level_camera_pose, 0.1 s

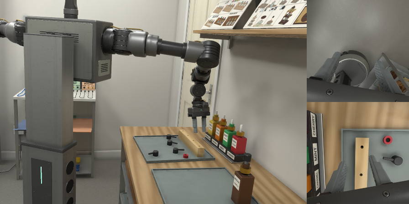R 275 462 1435, 12 97 -21, -88 1 -48, 44. L -739 364 1880, 0 100 0, 89 0 47, 68. Base. Camera 598, 2 22 97, 100 -7 0
R569616609512597479412501452044 L315591720500600500589500547068 B500500500

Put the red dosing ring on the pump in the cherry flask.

R558624599511595471406500466044 L315591720500600500588500547068
